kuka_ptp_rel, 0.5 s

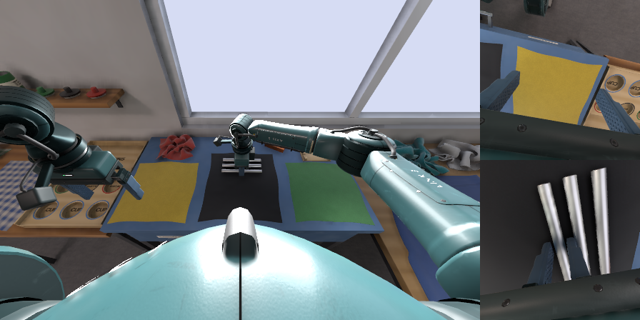R joints 71 10 -89 72 -107 82 -26, 495 -6 818, 1 0 -100, 100 -2 1, 21. L joints -18 110 18 139 -78 75 -127, 293 296 989, 0 0 -100, 0 100 0, 110. Torso joints 395. Base. Head 0 49. Camera 108 0 1320, 66 0 -75, 0 -100 0

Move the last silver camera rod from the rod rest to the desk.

R: PTP_REL {A1 1.31, A2 0.60, A3 0.72, A4 1.68, A5 0.89, A6 1.56, A7 0.70}
